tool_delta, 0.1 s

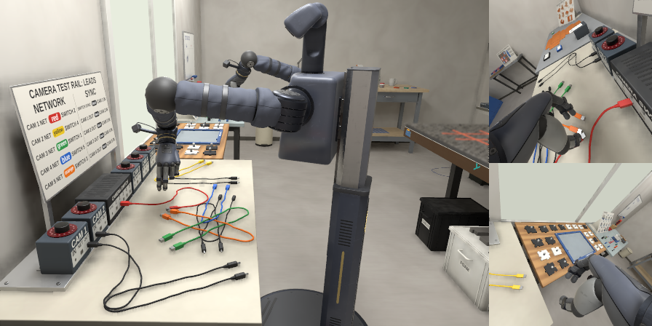R -60 245 1685, -6 100 -4, -54 0 84, 33, tips 15 22 125, 24 71 125, 6 71 125, -10 40 66, -21 39 60. L -271 443 1119, -8 100 -2, -24 0 97, 34, tips 15 -22 124, 24 -71 126, 6 -71 125, -10 -40 65, -22 -39 59. Base. Camera 544, 0 31 95, 100 -1 0

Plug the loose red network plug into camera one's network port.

R500500500t500500500i500499500m500500500r500500501l500500500 L467506519500499489500t500500500i500499500m500500500r500500501l500500500 B500500500
